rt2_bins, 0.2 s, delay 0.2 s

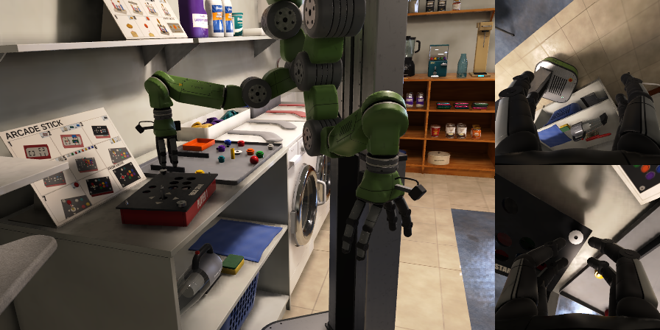R 477 -226 96, 0 0 -100, 12 -99 0, 33, tips 18 -25 147, 18 24 146, -18 24 147, -18 -24 147. L 86 439 75, 0 0 -100, 92 39 0, 126, tips 18 74 147, 18 -74 147, -18 -74 147, -18 74 147. Base. Camera 498 1123 477, -20 -93 -29, -97 23 -5

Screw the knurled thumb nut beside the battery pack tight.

0 128 128 121 128 128 128 189 128 128 128 128 128 128 128 128 128 128 128 128 128 128 128 128 128 128 0 128 128 128 128 128 128 128 128 128 128 128 128 128 128 128
